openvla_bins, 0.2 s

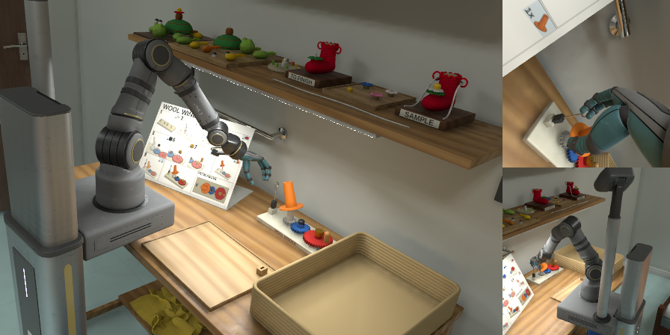R 24 41 1550, 25 95 18, 82 -31 49, 41, tips 12 13 104, 21 66 106, 5 67 105. Base. Camera 811, 10 -91 -41

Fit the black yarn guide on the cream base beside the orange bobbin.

101 142 121 123 125 133 130 128 128 128 128 128 128 128 128 128 128 128 128
